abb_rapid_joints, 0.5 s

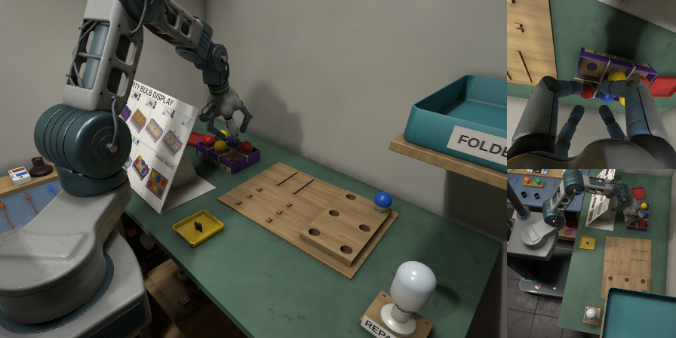R joints -42 24 25 102 3 32 -43, 649 248 134, 35 7 -93, 47 85 24, 47, tips 0 -33 158, 33 0 158, 0 33 158, -33 0 157. Torso joints 590. Base. Camera 40 -422 533, 63 59 -51, 70 -72 3
MoveAbsJ [-42.4,24.4,25.1,102.4,2.9,31.7,-43.3], vmax, fine, tool0;
g_MoveTo 47.4;
Set_thumb [0.0,-33.2,157.7];
Set_index [33.5,0.0,157.6];
Set_middle [0.0,33.2,157.7];
Set_ring [-32.7,0.0,157.0];
Set_torso [590.3];
Set_base [0.0,0.0,0.0];

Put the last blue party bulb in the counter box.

MoveAbsJ [-33.3,29.3,22.7,106.4,0.2,29.0,-47.0], vmax, fine, tool0;
g_MoveTo 47.1;
Set_thumb [0.0,-33.1,157.7];
Set_index [32.9,0.0,157.6];
Set_middle [0.0,32.6,157.6];
Set_ring [-33.7,0.0,158.0];
Set_base [0.1,0.0,0.0];
